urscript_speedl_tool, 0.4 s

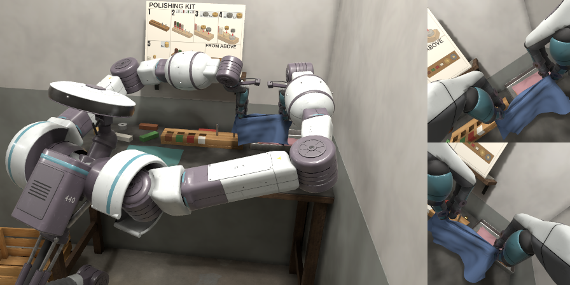R 297 572 1487, 5 99 12, 3 -12 99, 0, tips 20 50 153, 33 65 156, 6 59 153. L 127 574 1511, 8 99 11, -21 13 -97, 0, tips 20 -47 155, 32 -63 155, 5 -63 154. Base. Camera 1582, 1 43 91, 100 -3 0

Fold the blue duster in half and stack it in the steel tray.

speedl(in_tool([0.068, -0.067, 0.011, 0.06, 0.05, 0.01]), a=5) # right
rq_move(255) # right
set_thumb([0.000, 0.000, 0.000]) # right
set_index([0.000, 0.000, 0.000]) # right
set_middle([0.000, 0.000, 0.000]) # right
speedl(in_tool([-0.055, 0.078, 0.006, -0.06, -0.06, -0.02]), a=5) # left
rq_move(255) # left
set_thumb([0.000, 0.000, 0.000]) # left
set_index([0.000, 0.000, 0.000]) # left
set_middle([0.000, 0.000, 0.000]) # left
set_base([0.000, 0.000, 0.000])
